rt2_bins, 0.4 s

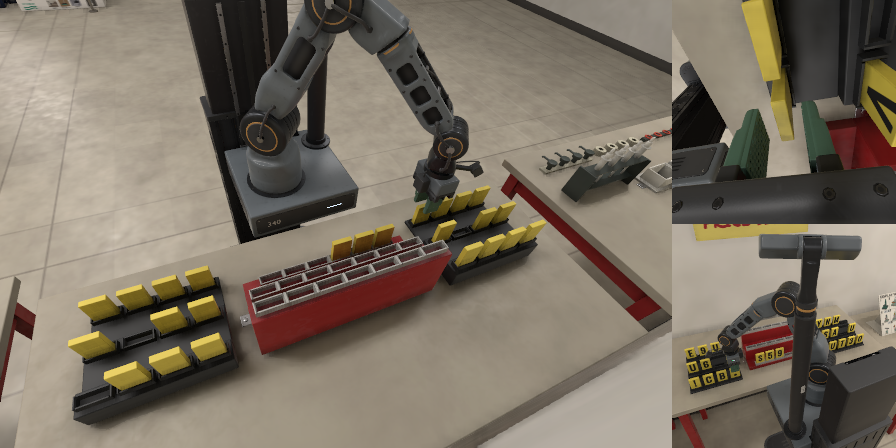R 319 308 88, 1 0 -100, 100 -4 1, 32. Base. Camera 730 -173 658, -57 32 -76, 42 91 6

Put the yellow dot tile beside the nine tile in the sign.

0 128 128 114 128 128 128 217 128 128 128
